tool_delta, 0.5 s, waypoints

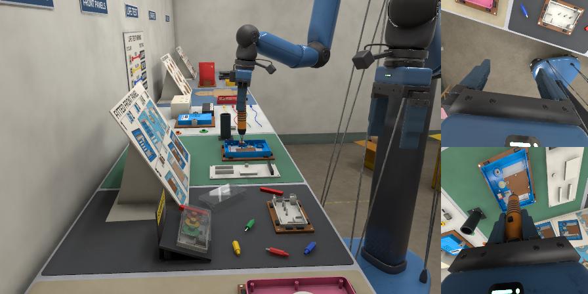R 64 253 1166, -10 99 1, -11 0 -99, 29. L 311 196 618, -8 99 -9, -12 8 99, 94. Base. Camera 1227, -1 32 95, 100 2 0

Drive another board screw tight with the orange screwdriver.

R499500490500500500472 L501500501500500500500 B500500500
